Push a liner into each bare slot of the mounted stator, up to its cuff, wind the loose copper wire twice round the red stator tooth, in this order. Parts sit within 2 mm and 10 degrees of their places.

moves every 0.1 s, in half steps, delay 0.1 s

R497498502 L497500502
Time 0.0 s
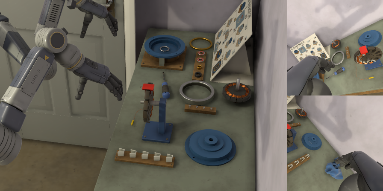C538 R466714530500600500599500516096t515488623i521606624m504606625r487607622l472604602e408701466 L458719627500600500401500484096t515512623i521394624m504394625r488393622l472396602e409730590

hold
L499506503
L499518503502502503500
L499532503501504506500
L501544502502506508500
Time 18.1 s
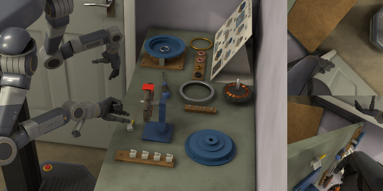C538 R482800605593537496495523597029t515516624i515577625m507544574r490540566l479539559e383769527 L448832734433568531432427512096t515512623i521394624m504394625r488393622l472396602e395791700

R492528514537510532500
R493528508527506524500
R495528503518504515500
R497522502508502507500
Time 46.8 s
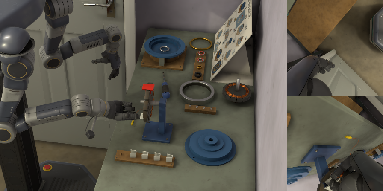C538 R496791596599502490506570571000t515545621i516558626m506543574r490540565l479539559e371791580 L448832734433568531432428512096t515512623i521394624m504394625r488393622l472396602e395791700

R535498489t500485504
R535498489t500484505
Rt500483505
Rt501482505
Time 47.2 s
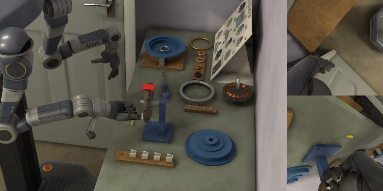C538 R497791596599502490506570571000t515543622i516556625m506543574r490540566l479539560e373791580 L448832734433568531432428512096t515512623i521394624m504394625r488393622l472396602e395791700

Rt501481505
Rt501480505i498508501
Rt501479505i498508502
R526496490t501473505i497513502
R506494494t502466503i497519501
R485490497t502463503i497521501
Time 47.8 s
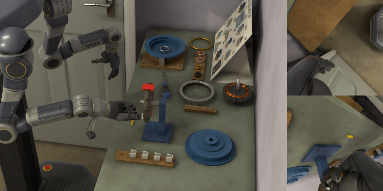C538 R496792596599501490506570571000t515541623i516556625m506544574r490540566l479539560e373791580 L448832734433568530432428512096t515512623i521394624m504394625r488393622l472396602e395791700

R471488498500500500500t501462502i496522501
R468484495t499465501i498514501
R477488497t498485500i501495500
Rt498514500i501490500
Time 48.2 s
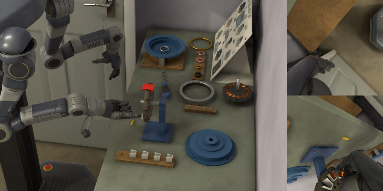C538 R491790596599502489506570571041t517505625i513577625m506544574r490540566l479539560e367789579 L449832734433568531432427512096t515512623i521394624m504394625r488393622l472396602e395791700

Rt498521500i501491500
Rt499517499
R497500499t500509499
Ri500499500
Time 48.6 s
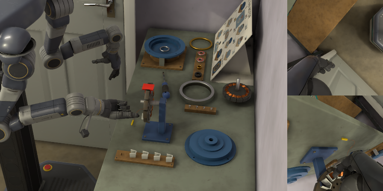C538 R491790596599502490506570571016t515525625i515567626m506543574r490540566l479539560e366788579 L449832734433568531432427512096t515512623i521394624m504394625r488393622l472396602e395791700

R501498497t500506500i501494500
R507498496497500499500
R510500497t500505500i500494500
R508500498t500505500i500495500
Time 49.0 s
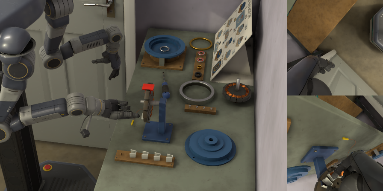C538 R492790596599501490506571570007t515531625i516562626m506543574r490540566l479539560e367789579 L448832734433568531432427512096t515512623i521394624m504394625r488393622l472396602e395791700

R503500498t500505499i500495499
Rt501517494i503483493m500500498r500501498l500501498
R500498500t500501500i500499500m499500500r500500501l501500500
R502498499i499505502m500500501r500500501l500500501
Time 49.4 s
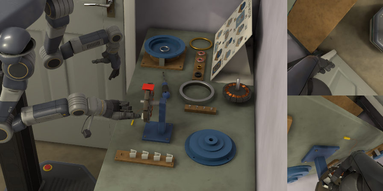C538 R493790596599501490506571570000t515541622i517552623m506544573r490541565l478539559e368789579 L448832734433568531432427512096t515512623i521394624m504394625r488393622l472396602e395791700

R503500498m500500501
R508500498
R510500497
R511500496
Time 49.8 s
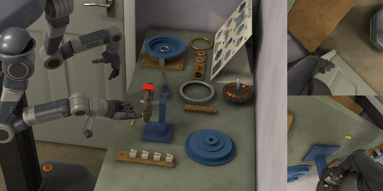C538 R494790596599501490506571570000t515536624i516557625m506544574r490540566l478539560e370790580 L448832734433568531432427512096t515512623i521394624m504394625r488393622l472396602e395791700

R518500495
R526500492
R530500492
R534502490
